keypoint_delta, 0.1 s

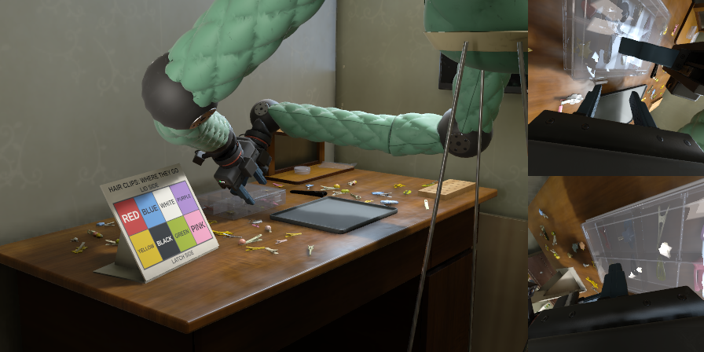R -70 397 1737, -37 82 -44, 52 57 63, 0. L -22 384 1679, 44 73 52, 47 -68 56, 50. Base. Camera 450, 0 20 98, 100 0 0

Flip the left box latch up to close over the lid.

R500505498500500499500500499 L495500504502497502498503498 B500500500
